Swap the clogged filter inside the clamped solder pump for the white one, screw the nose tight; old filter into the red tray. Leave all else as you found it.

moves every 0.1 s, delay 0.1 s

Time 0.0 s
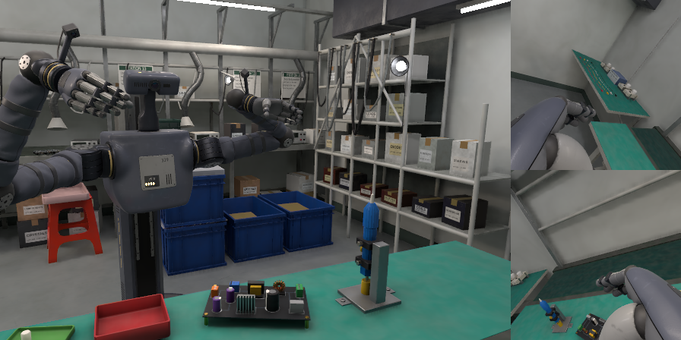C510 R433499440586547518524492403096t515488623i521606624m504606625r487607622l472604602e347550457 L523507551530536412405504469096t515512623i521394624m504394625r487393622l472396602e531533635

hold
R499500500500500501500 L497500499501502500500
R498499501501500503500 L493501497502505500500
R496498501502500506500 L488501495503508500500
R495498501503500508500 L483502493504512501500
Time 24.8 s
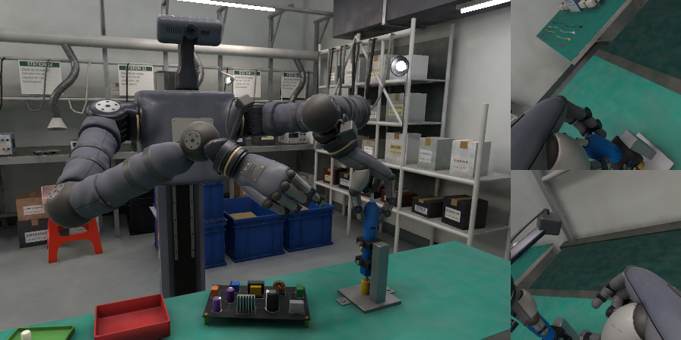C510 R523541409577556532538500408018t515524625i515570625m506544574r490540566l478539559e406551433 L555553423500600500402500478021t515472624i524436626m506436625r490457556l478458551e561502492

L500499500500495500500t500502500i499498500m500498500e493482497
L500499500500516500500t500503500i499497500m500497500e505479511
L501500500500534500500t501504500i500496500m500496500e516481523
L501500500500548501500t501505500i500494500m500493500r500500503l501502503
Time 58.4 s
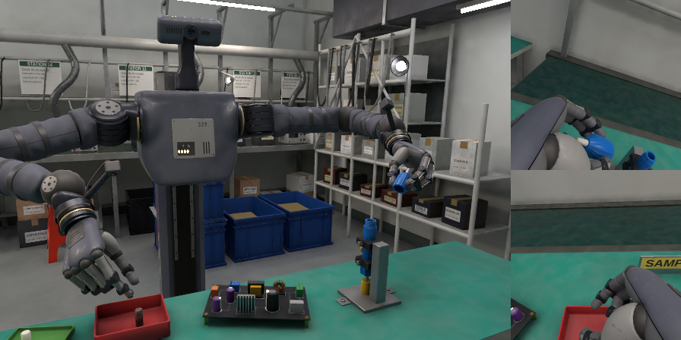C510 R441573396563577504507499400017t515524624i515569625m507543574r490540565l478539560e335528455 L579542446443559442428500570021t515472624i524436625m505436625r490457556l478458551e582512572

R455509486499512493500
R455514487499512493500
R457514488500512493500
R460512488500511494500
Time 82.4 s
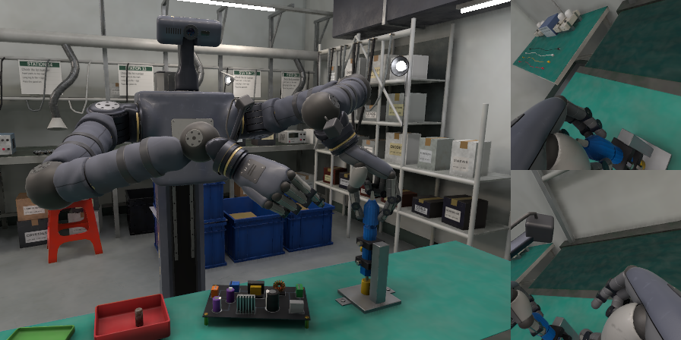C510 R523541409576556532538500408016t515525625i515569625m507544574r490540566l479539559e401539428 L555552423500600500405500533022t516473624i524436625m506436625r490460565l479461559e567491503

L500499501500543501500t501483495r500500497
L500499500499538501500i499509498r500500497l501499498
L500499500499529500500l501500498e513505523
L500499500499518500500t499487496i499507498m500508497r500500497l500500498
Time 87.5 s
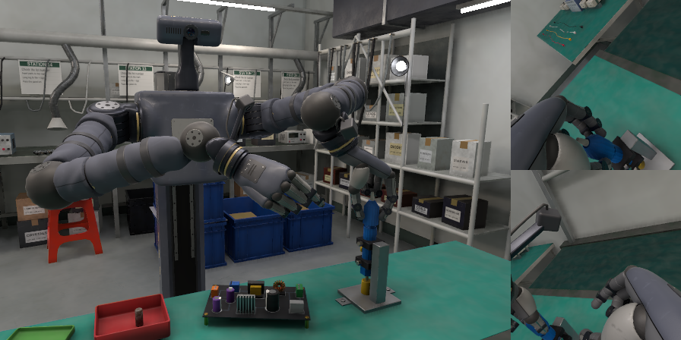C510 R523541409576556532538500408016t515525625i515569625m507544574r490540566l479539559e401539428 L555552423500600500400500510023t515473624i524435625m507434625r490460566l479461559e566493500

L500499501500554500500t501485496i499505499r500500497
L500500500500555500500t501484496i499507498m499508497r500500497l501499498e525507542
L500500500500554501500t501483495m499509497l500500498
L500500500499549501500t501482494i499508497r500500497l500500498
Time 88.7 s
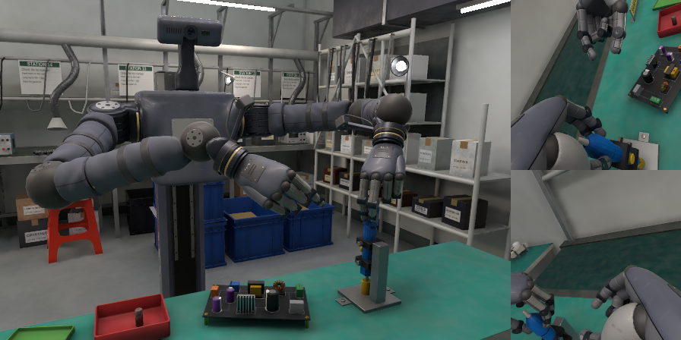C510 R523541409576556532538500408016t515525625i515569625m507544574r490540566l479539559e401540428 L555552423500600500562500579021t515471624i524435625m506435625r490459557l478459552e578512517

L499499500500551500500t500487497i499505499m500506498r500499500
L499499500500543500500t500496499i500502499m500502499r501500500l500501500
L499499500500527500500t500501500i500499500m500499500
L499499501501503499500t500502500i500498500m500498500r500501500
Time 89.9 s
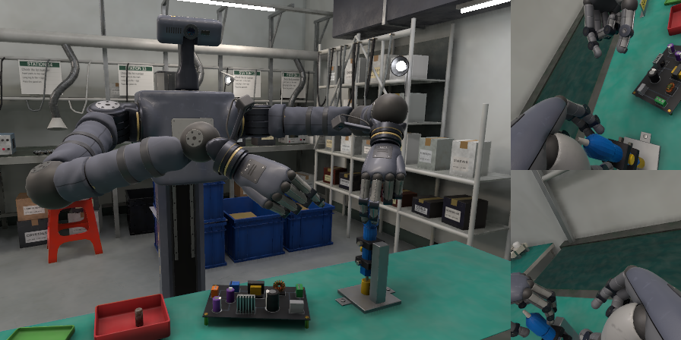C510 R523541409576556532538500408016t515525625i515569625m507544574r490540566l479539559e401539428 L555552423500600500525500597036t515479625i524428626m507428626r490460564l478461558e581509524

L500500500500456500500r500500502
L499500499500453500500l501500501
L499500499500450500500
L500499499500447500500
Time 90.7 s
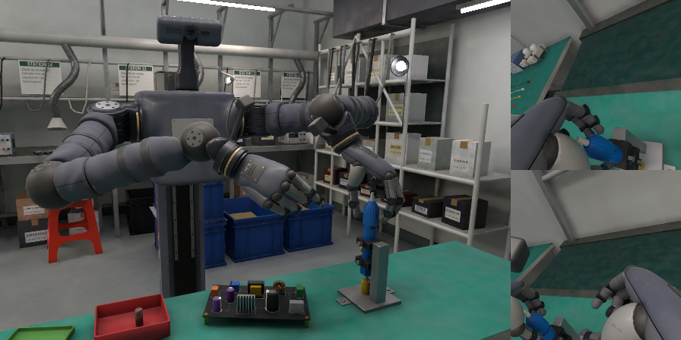C510 R523541409576556532538500408016t515525625i515569625m507544574r490540566l479539559e401539428 L555552423500600499402500521031t515476625i523431626m507430626r490460566l479461560e568504501

L499500501501453500500t500494500i500507500m500506500e469479467
L499499501501465500500t500499500i500507500m500506500e475481478
L500499501501486500500t501496499i500504499m499503499e486482491
L499499500500508500500t501489497i499506498m499505498r500499498l500500498e498480504
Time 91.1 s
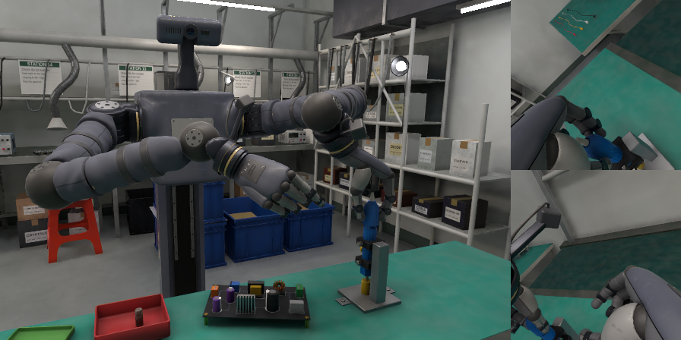C510 R523541409576556532538500408016t515525625i515569625m507544574r490540566l479539559e401539428 L555552423500600500405500470024t514474625i524436627m507434626r490460566l479461560e558496491

L499499500500525500500t502481494i499507496m499507496r500500497l500500497e509481516
L500499501500536500500i499509497l501500497
L500499501500542500500t501481495i499510497m500509497r500500497l501499497
L500499501500543500500t501482495m500509497r500500497
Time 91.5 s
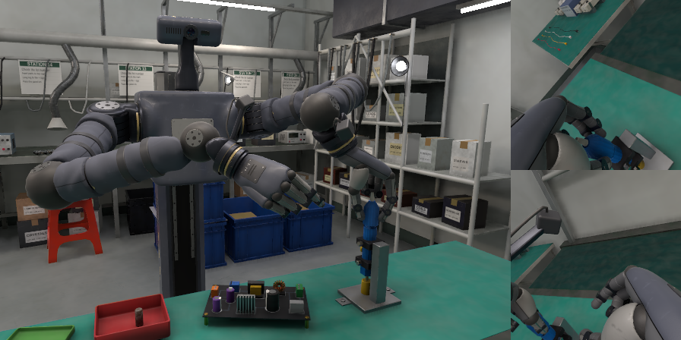C510 R523541409577556532538500408016t515525625i515569625m507544574r490540566l479539559e401539428 L555552423500600500401500511022t515472624i524436625m506435625r490460563l479461557e565491500

L500498501500543500500i498510497l500500498
L500499500500543500500r500500497l500500498
L500499500500537500500
L501498501499528500500r500499497l500499498
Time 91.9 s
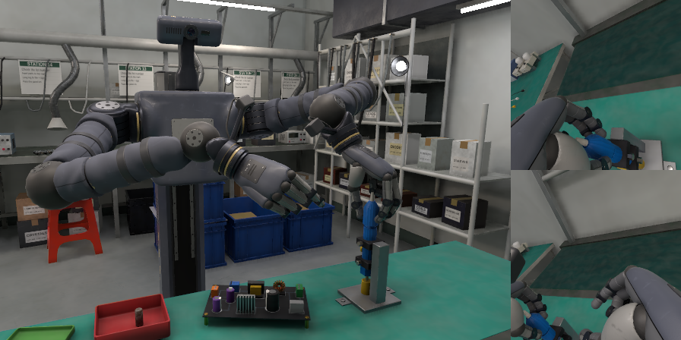C510 R523541409576556532538500408016t515525625i515569625m507544574r490540566l479539559e401539428 L555552423500600500427500569021t515472624i524436625m506435626r490460560l479460554e574494513

L501498500499517500500
hold
Lr500499498l500499498
hold
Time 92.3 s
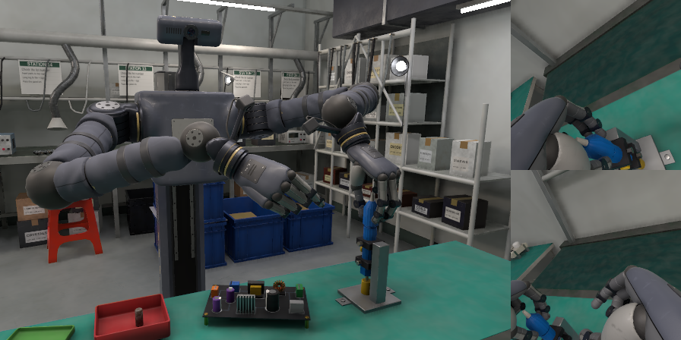C510 R523541409576556532538500408016t515525625i515569625m507544574r490540566l479539559e401539428 L555552423500600500443500582021t515472624i524436625m506435626r490459557l479459552e576495517

L500499500500500500500
L500499500500508500500t500482494r499498499
L500499500500519500500e505501512
L500499501500529500500t500484496i498509498m500508497
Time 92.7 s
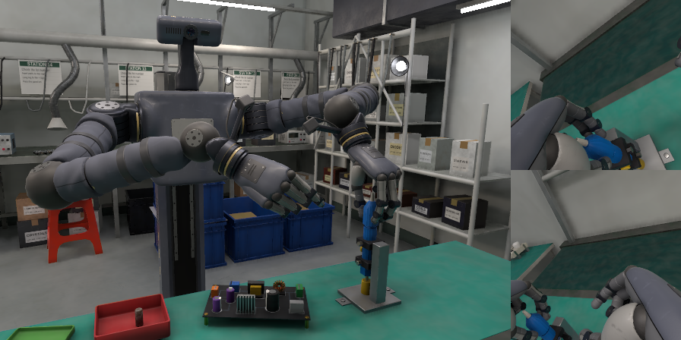C510 R523541409576556532538500408016t515525625i515569625m507544574r490540566l479539559e401539428 L555552423500600500461500592021t515472624i524436625m506435626r490457556l478459551e577496519

L500499501500536500500t500486496i498508498m500507497e507503517
L501499501500540501500t500484496i498509498m500508497
L501499501500540500500t500482495i499510497
L500499500500538500500
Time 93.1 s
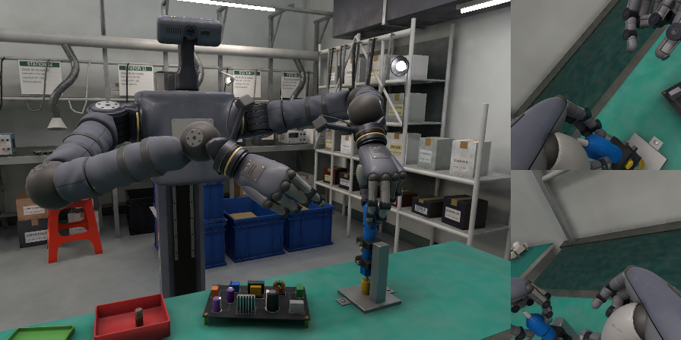C510 R523541409576556532538500408016t515525625i515569625m507544574r490540566l479539559e401539428 L555552423501600500511500599022t515472624i524436626m507435626r490457556l478459551e580499524

L500499500500539500500e501527492
L500499500500543501500e497536482
L501499500500546501500e492533473
L501499500500549500500
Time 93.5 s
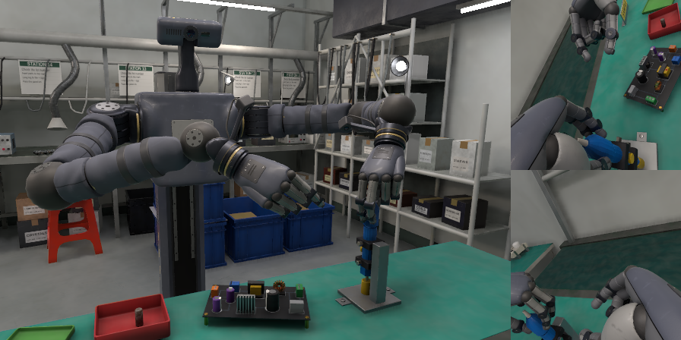C510 R523541409576556532538500408016t515525625i515569625m507544574r490540566l479539559e401540428 L555552423501600500568499573022t515472624i525436626m507435626r490457556l478459551e578512517

L500499500500550500500t500486496i498507498m500507497
L499499500500543501500t500495499i499503499m500502499
L499499500501529501500t500501500i500499500m500499500
L499499500501505500500t500502500i500498500m500498500
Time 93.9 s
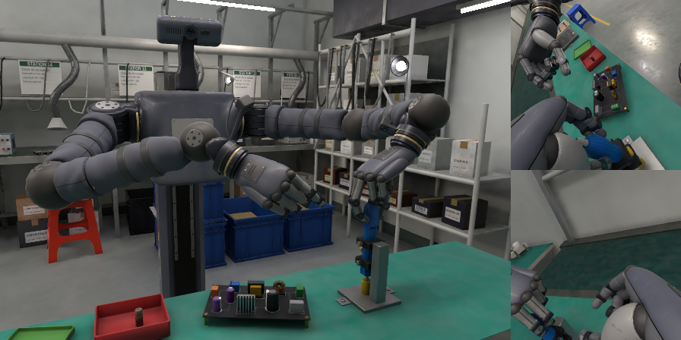C510 R523541409576556532538500408016t515525625i515569625m507544574r490540566l479539559e401539428 L555552423500600500598500521024t515473625i524435626m507434626r490457556l478459551e570514501

L499499500500482500500t500503500i500497500m500497500
L500500501500463500500t499504500i500496500m500496500e522499536
L501500501501452500500t500505500i500494500m500495500r500502504l500501504
L500499501500451500500t500503500r500501504l500501503
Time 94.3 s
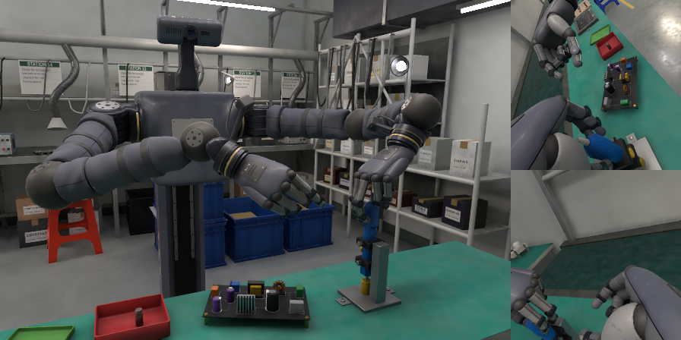C510 R523541409576556532538500408016t515525625i515569625m507544574r490540566l479539559e401539428 L556552423501600501577499564033t515478625i524431626m507430626r490457556l478459551e577513514

L498499501499454500500r500502507l501502506
L498499500499456501500r500501504l500500503e508486523
L499500500500457501500m499500500r500500503l500500503
L500500500500457501500r500500502l500500502
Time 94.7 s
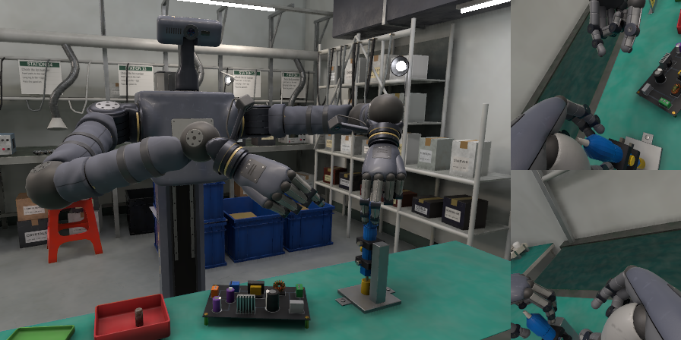C510 R523541409576556532538500408016t515525625i515569625m507544574r490540566l479539559e401539428 L555552423500600500511500599036t515479625i524428626m506428626r490459563l478460557e581508524

L500500500500456500500r500500502
L500500500500453500500r500500502
L499500499500450500500r500500502l501500501
L500500499500447500500
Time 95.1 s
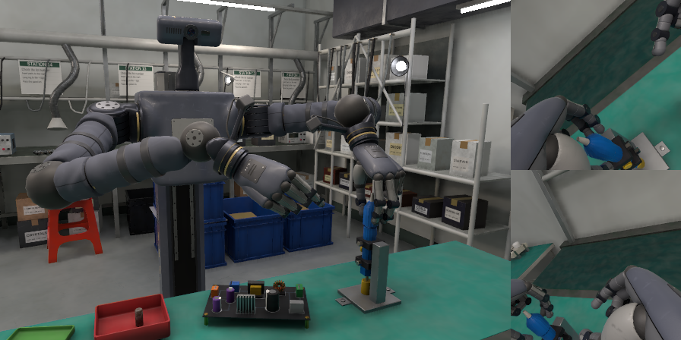C510 R523541409576556532538500408016t515525625i515569625m507544574r490540566l479539559e401539428 L555552423500600500451500587036t515479625i524428626m506428626r490459565l478460558e579505518

L500499499500445500500r500501501l501500501
L500500500501445500500t500498500i499503500m500502500
L499501500501445500500t500494500i499507500m500506500e472496457
L499501500501444500500e466485457
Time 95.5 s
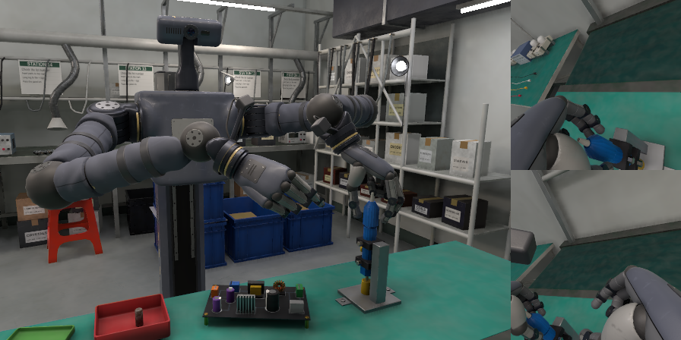C510 R523541409576556532538500408016t515525625i515569625m507544574r490540566l479539559e401539428 L555552423500600499403500523032t515477625i524430626m506430626r490460566l479460559e569503501

L499500500501451500500t500494500i500507500m500506500e467477466
L499498501501463500500t500495500i500507500m500506500e473480476
L500498501501485500500t501500499i500502499m500503499e486484490
L500499500501510500500t501493498i499505498m500504498r500500499
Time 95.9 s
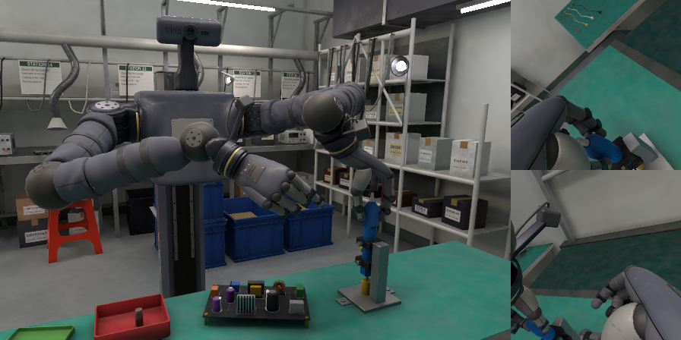C510 R523541409576556532538500408016t515525625i515569625m507544574r490540566l479539559e401539428 L555552423500600500404500471024t514474625i524435627m506435626r490460566l479460559e558495491

L499499501500531500500t502486496i499507497m500506497r500500497l500500498e515490519
L500499501500546500500t501481495i499510497m500508497
L500499500500553500500r500500497l501500497
L500499500500554500500i498510497r500500497
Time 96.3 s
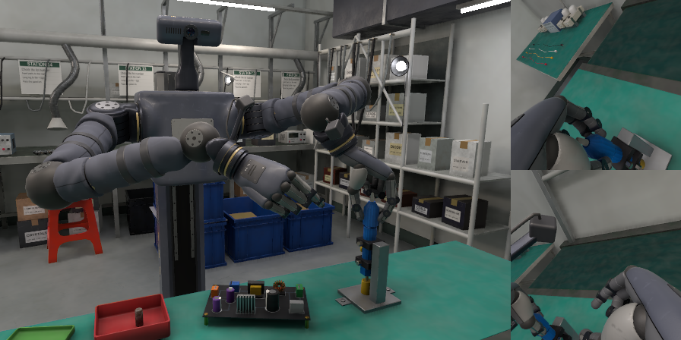C510 R523541409576556532538500408016t515525625i515569625m507544574r490540566l479539559e401539428 L555553423500600500405500532021t515472624i524436625m506436625r490460563l479460557e568493503

L500499500500554501500l501499498
L500499500500555501500m500508497r500500497l500500498
L500499501499552500500e518511535
L500499501499546500500r500499497l500500498
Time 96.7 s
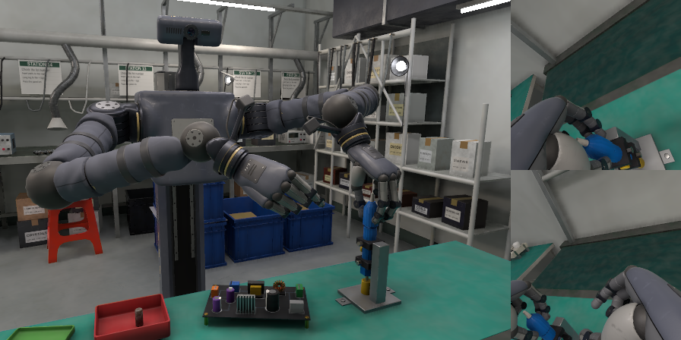C510 R523541409576556532538500408016t515525625i515569625m507544574r490540566l479539559e401539428 L555553423500600501459500591021t515472624i524436625m506436625r490460560l479460554e578497520

L500499500500542500500
L500499500500540501500
L500499500500540501500r500499498l500499498
L500499500500540501500
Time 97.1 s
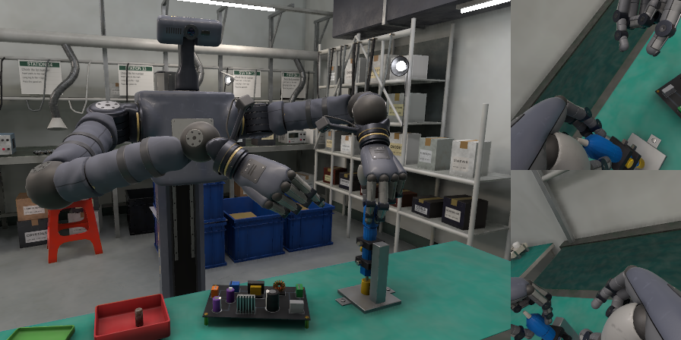C510 R523541409576556532538500408016t515525625i515569625m507544574r490540566l479539559e401539428 L555553423500600501520499598021t515472624i524436626m506436625r490459558l479460553e580503524

L500499500499541500500e498524487
L500498500499543500500r500499499l500499499e494532477
L500499500500548500500
L500499500500552500500t500485496i499509498m500507497
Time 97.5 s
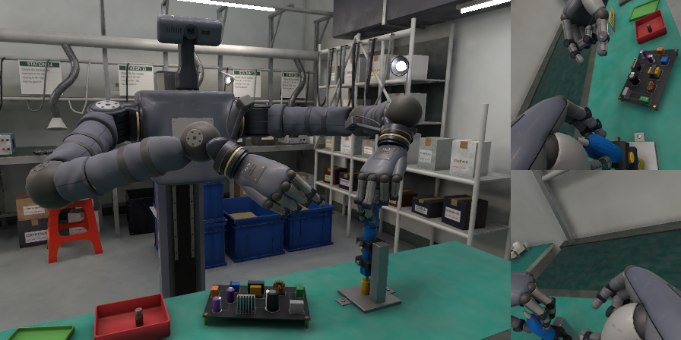C510 R523541409576556532538500408016t515525625i515569625m507544574r490540566l479539559e401539428 L555553423500600500576500564021t515472624i524436626m506436626r490458556l478458551e577513514

L499499500500546500500t500493498i499504499m500503499
L499499500500535499500t500501500i500499500m500499500r500501500l500501500
L499499501500513499500t500502500i500498500m500498500
L500499501500489499500t500502500i500497500m500497500
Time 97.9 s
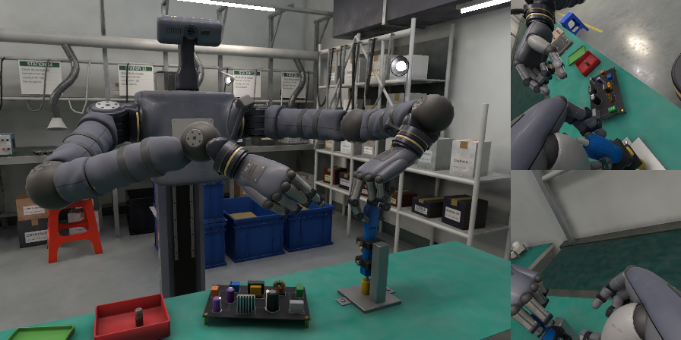C510 R523541409576556532538500408016t515525625i515569625m507544574r490540566l479539559e401539428 L555553423499600500597501524026t515475625i524434626m506434626r490459556l478459551e570514501

L501499501500468499500t500503500i500496500m500496500
L501500501501453499500t500505500i500494500m500494500r500501502l501501503e524496543
L500500501500450500500t500503500r500501506
L499500500499453500500r500500505l501502504
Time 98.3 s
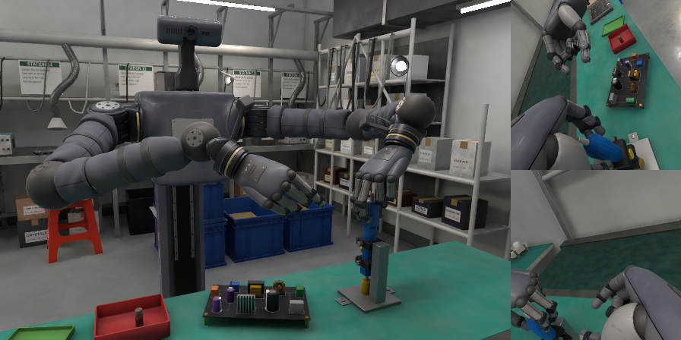C510 R523541409576556532538500408016t515525625i515569625m507544574r490540566l479539559e401539428 L555552423500600500568499574035t515479625i524429626m506429626r491460559l478460553e578513517

L499500500500455500500r500500504l500501505
L499500500500457500500
L499500500499458500500r500500502
L500500500500457500500r500500502l501500502
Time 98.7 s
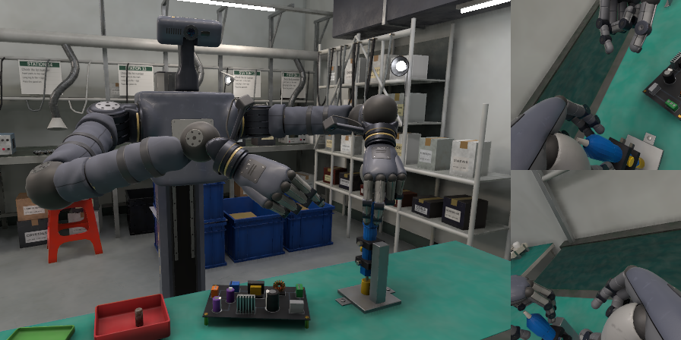C510 R523541409576556532538500408016t515525625i515569625m507544574r490540566l479539559e401539428 L555553423501600500509500600036t515479625i524428626m506428626r491460563l478461558e581509524

L500500500500455501500
L500500499500453500500r500500502
L500500499500449500500
L500500499500446500500r499500502
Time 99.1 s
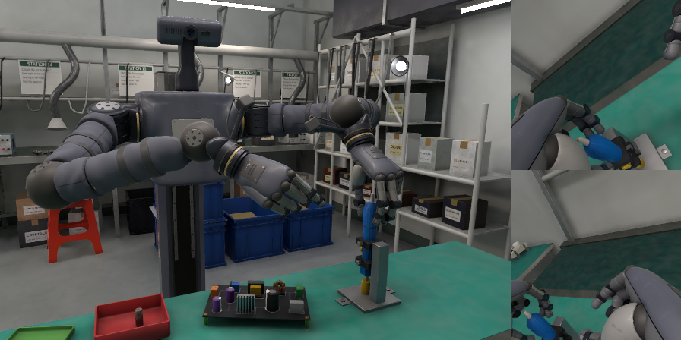C510 R523541409576556532538500408016t515525625i515569625m507544574r490540566l479539559e401539428 L555553423500600500441500581036t515479625i524428626m506428626r491460565l479461559e578507516

L500500500501445500500e477494457
L500500500501444500500t500494500i500507500m500506500
L499500500501444500500e469489458
L499501501501448500500i500507500m500506500e467480462
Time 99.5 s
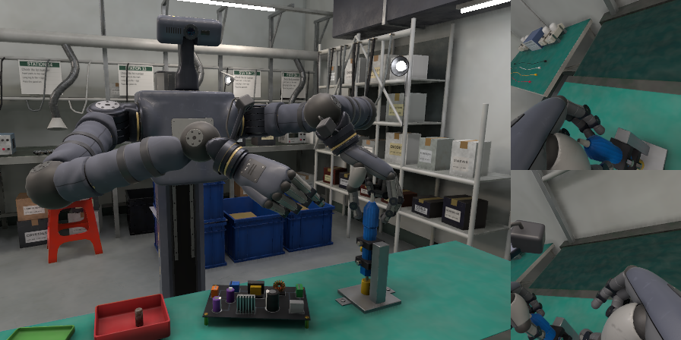C510 R523541409576556532538500408016t515525625i515569625m507544574r490540566l479539559e401539428 L555553423499600499401499510027t515475625i524433626m506432626r490460566l479461559e567504498

L499499501501459499500t500495500i500507500m500506500e471480471
L499499501501475500500t500500499i500507500m500506500e480482483
L500499500501497500500t501496499i499504499m500503499e492482497
L500499500500517500500t501489497i498506497m500505497r500500498l500500498e504481510
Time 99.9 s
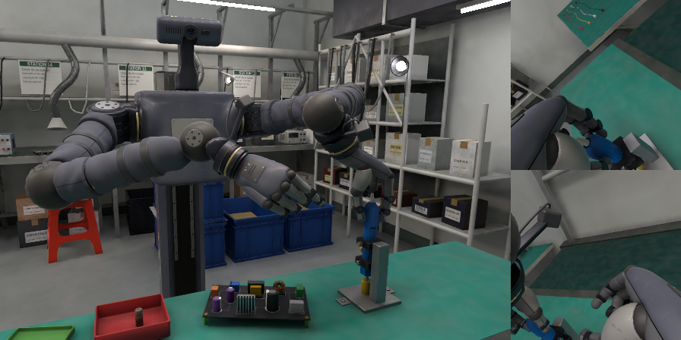C510 R523541409576556532538500408016t515525625i515569625m507544574r490540566l479539559e401539428 L555553423501600500404501473023t515474624i525437627m506436626r490460566l479461559e558495491

L499500500500532501500t502481495i498508496m499507496r500500497
L499499500500540501500l501500497
L500499501500543500500i498510497m500508497r500500497
L500499501500543500500m500508497r500500497l501499497
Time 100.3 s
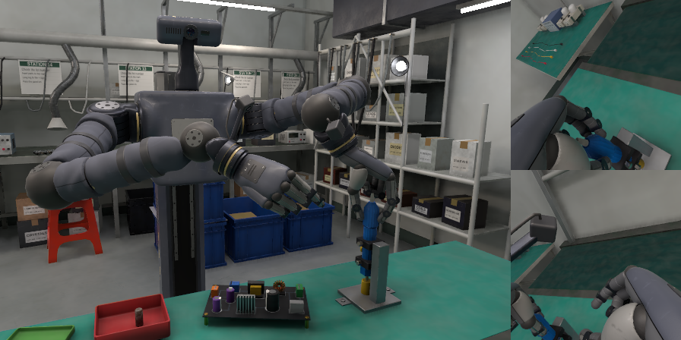C510 R523541409576556532538500408016t515525625i515569625m507544574r490540566l479539559e401539428 L555553423500600500404500528021t515472624i524436625m506436625r490460563l479461557e567492502

L500499500500543500500
L500499500499540500500t501483495r500500497l500500498e519504532
L500499501499532500500i499510497r500499497l500500498
L500499501500522500500
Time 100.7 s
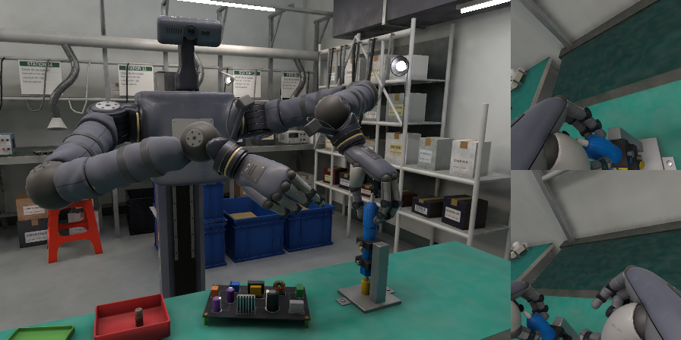C510 R523541409576556532538500408016t515525625i515569625m507544574r490540566l479539559e401539428 L555553423500600500436500577021t515472624i524436626m506436625r490460560l479460554e575494515

L500499500500511500500
Lr500499498l500499498
hold
hold
L500499500500511500500r500499499l500499499
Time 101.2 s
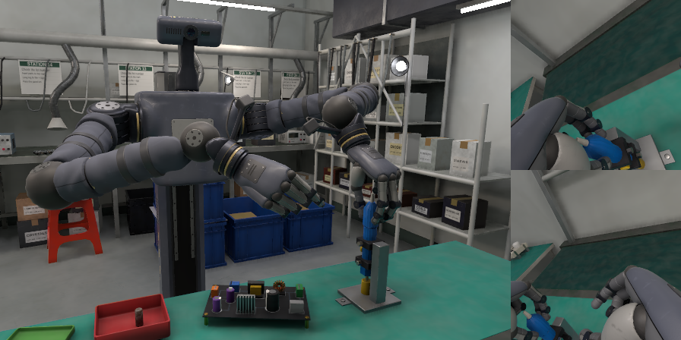C510 R523541409576556532538500408016t515525625i515569625m507544574r490540566l479539559e401539428 L555553423500600500444500583021t515472624i524437626m506436625r490459557l478459551e576495517

L500499500500523500500
L500499501500532501500e507501517
L500499501500538501500
L500499501500539500500
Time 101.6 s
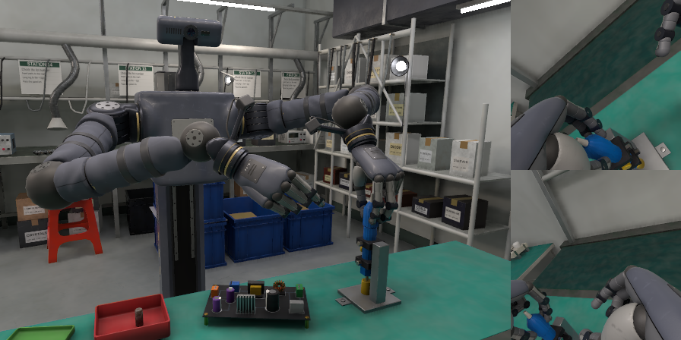C510 R523541409576556532538500408016t515525625i515569625m507544574r490540566l479539559e401539428 L555553423500600501478499598021t515472624i524437626m506436625r490458556l478458551e579497523

L500499501499539500500
L500499500499538500500
L500499500500540500500e499526488
L500499500500543500500e496536481
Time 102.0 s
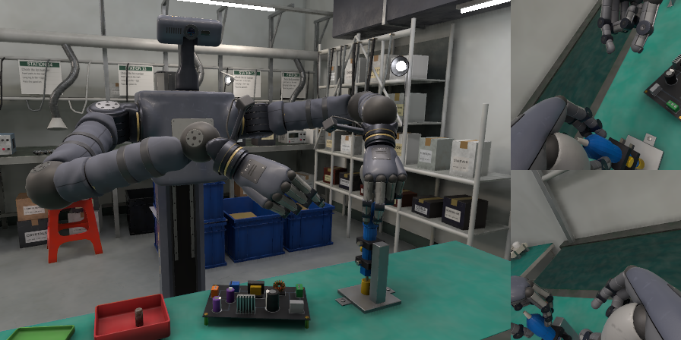C510 R523541409576556532538500408016t515525625i515569625m507544574r490540566l479539559e401539428 L555553423500600500536500593021t515472624i524437626m506436625r490458556l478458551e580505522

L500499500500545500500e491530472
L500499500500549500500
L500499500500549499500t500489497i499506498m500505498
L500499500500540500500t500497500i500502500m500501500
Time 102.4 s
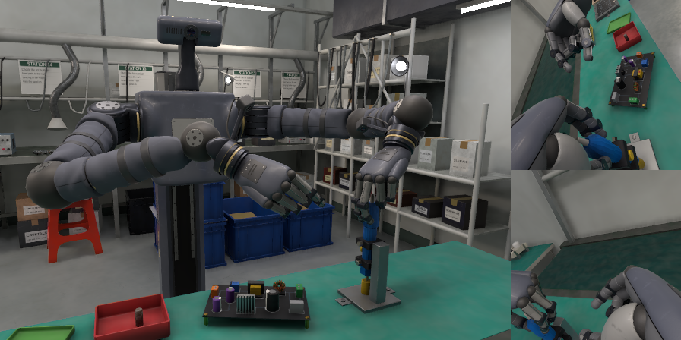C510 R523541409576556532538500408016t515525625i515569625m507544574r490540566l479539559e401539428 L555553423500600500588500547021t515472624i524437626m506436625r490458556l478458551e573514507

L499499500500524500500t500501500i500499500m500499500
L499499500500500499500t500502500i500498500m500498500
L500499501501478499500t500503500i500496500m500496500
L501500501501460499500t499504500i500493500m500494500r500500501l500500501e522498537
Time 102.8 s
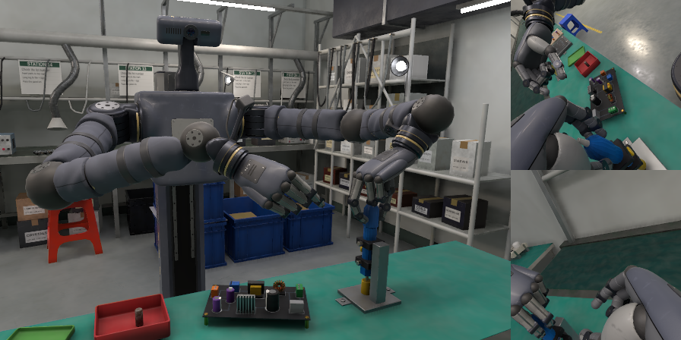C510 R523541409576556532538500408016t515525625i515569625m507544574r490540566l479539559e401539428 L555553423500600499596500530026t515475625i525435626m506434625r490458556l478458551e572515506

L501500501500451499500t500505500i499494500m500494500r500500503l500501504
L500499501500451500500t500502500r500501503l500501503
L499500500500454500500r500502507l501502505e511489529
L499500500499457500500l500500503
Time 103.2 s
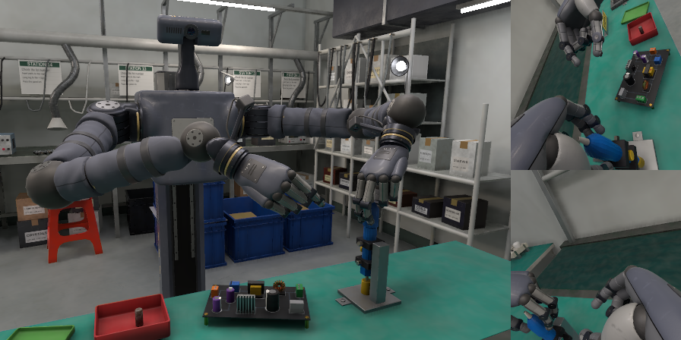C510 R523541409576556532538500408016t515525625i515569625m507544574r490540566l479539559e401539428 L555553423500600501554499584036t515479625i524428626m506428626r490459559l478459554e580511521

L499500500499458500500l500500503
L499500500500457501500r500500502l500500502
L499500500500455501500r500500502l501501503
L500499499500453500500
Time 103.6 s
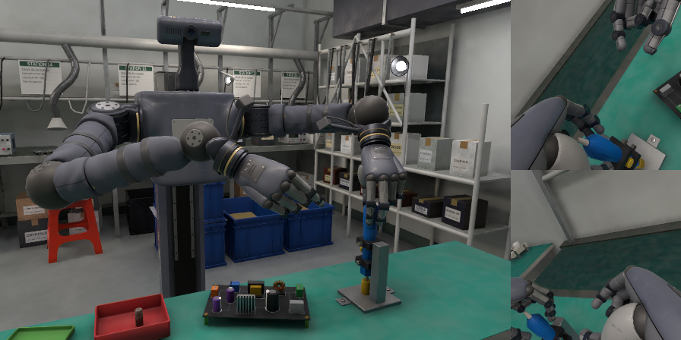C510 R523541409576556532538500408016t515525625i515569625m507544574r490540566l479539559e401539428 L555553423500600500492500600036t515478625i524428626m506428626r490460565l478460558e580507523

L500500499500449500500
L500500499500446500500
L500500500500445500500
L500500500501445500500t500497500i500504500m500503500e475495457
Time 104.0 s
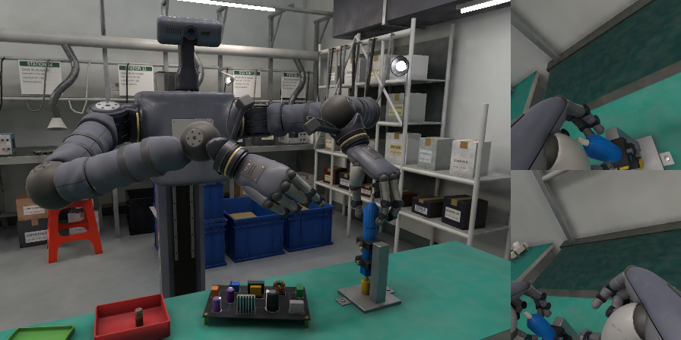C510 R523541409576556532538500408016t515525625i515569625m507544574r490540566l479539559e401539428 L555553423499600499424500565036t515478625i524428626m506428626r490460566l479461560e574505509

L500501500501445500500t500494500i500506500m500506500e470491456
L499501500501445500500i500506500e466482459
L499500501501454500500t500495500i500507500m500506500e468480466
L499498501501466500500t500500499i500506500m500506500e475482478
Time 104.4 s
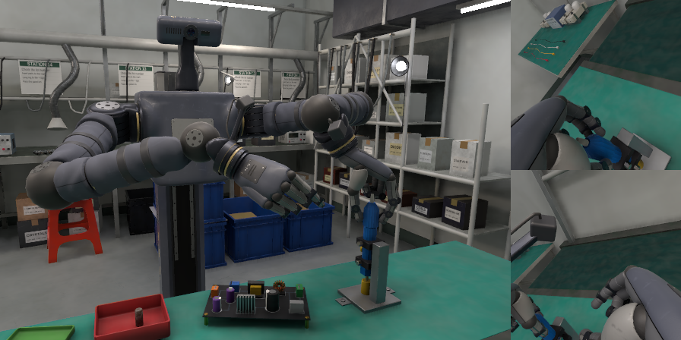C510 R523541409576556532538500408016t515525625i515569625m507544574r490540566l479539559e401539428 L555553423500600499401500490026t515474625i524434626m506433626r490460566l479461560e561499493

L500499501501488500500t500498499i500502499m500502499e487484491
L500499500501510500500t501490498i499505498m500504498r500500498l500500499e499480506
L499499501500527500500t502483496i499507497m500505497r500500497l500500497
L499499501500537500500t502481495i498508497m500507497l501500497e519489525
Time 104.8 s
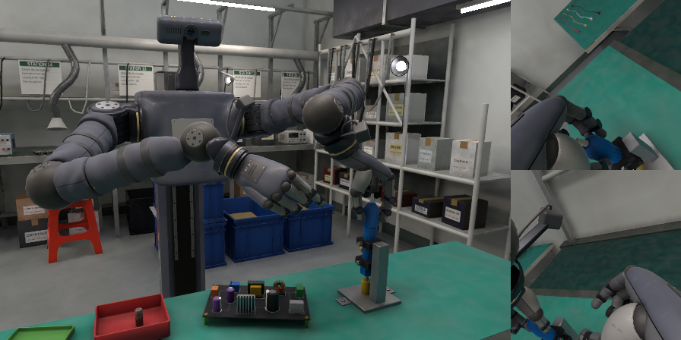C510 R523541409576556532538500408016t515525625i515569625m507544574r490540566l479539559e401539428 L555553423500600500401500483023t515473624i524436626m506435625r490460565l479461559e560492494

L500499501500542501500t501482495i498510497m500508497r500500497
L500499500500543500500r500500497l501499498
L500499500500543500500l500500498
L500499501500543500500r500500497l500500498
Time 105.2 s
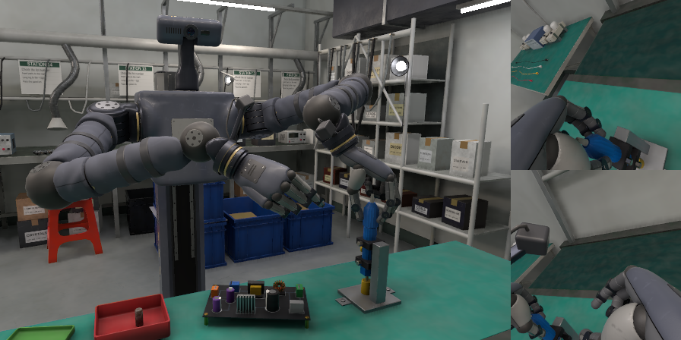C510 R523541409576556532538500408016t515525625i515569625m507544574r490540566l479539559e401539428 L555553423500600500411500545022t515472624i524436625m506435625r490460561l479460556e570491507

L500499501499536500500r500500497l500500498
L500498500499526500500
L500498500500515500500r500499498l500499498
hold
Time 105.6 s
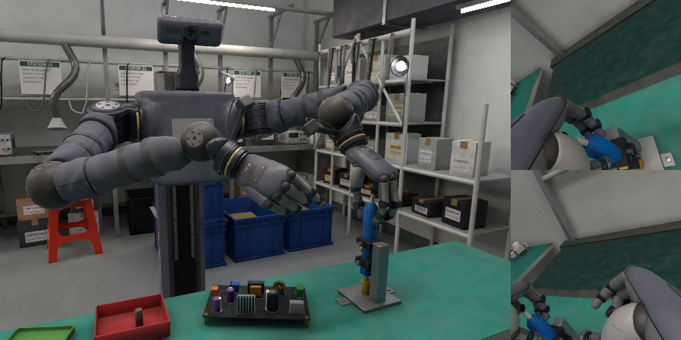C510 R523541409576556532538500408016t515525625i515569625m507544574r490540566l479539559e401539428 L555553423501600500441500581022t515472624i524436625m506435625r491460559l479460553e576494516

hold
Lr499499499l500499499
hold
hold
L501498500r500499499l500499499
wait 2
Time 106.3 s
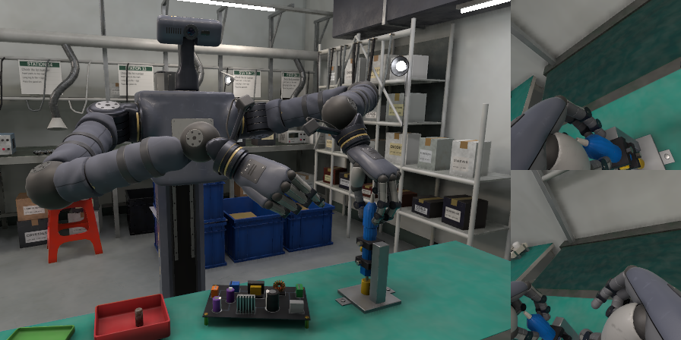C510 R523541409576556532538500408016t515525625i515569625m507544574r490540566l479539559e401539428 L555553423500600500443500582022t515472624i524436625m506435625r490458556l478458551e576494516

L500498500500502500500t501479493i499511497m500510496r500499500
L500498500500505500500t503468487i498516494m499515493
L500498500499512500500t503466486i497518494m499516493
L500498500499520500500t504465485m499517492e506503513
L501498500500530500500
